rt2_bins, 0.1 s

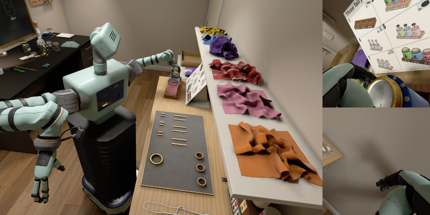R 358 -459 322, 0 0 -100, 50 -87 0, 81, tips 13 -10 103, 18 89 104, 3 90 105. L 81 716 149, 0 0 -100, -25 -97 0, 66, tips 14 -1 104, 17 -79 105, 3 -79 105. Base. Camera 758 -533 852, -42 67 -61, 81 58 7

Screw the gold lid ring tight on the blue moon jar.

0 128 128 128 128 128 128 0 128 128 128 128 128 128 128 128 128 128 128 128 128 129 89 94 128 128 128 128 128 128 128 128 128 128 128 128
